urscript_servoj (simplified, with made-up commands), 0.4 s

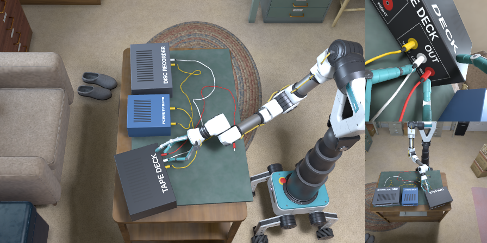R joints 19 6 -31 86 -9 -45 87, 748 -62 58, 83 17 -54, 43 -79 43, 58, tips 0 -29 199, 58 33 199, -8 6 198. Torso joints 435. Base. Camera 795 769 1785, -7 -50 -86, -99 10 2
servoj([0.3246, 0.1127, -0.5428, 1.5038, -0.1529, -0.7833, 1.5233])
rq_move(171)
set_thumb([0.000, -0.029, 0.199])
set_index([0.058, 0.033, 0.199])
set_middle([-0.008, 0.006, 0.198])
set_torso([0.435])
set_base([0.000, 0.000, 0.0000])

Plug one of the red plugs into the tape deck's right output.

servoj([0.3280, 0.1140, -0.5440, 1.5001, -0.1398, -0.7907, 1.5204])
rq_move(192)
set_thumb([0.000, -0.015, 0.196])
set_index([0.034, 0.019, 0.198])
set_middle([0.007, -0.004, 0.192])
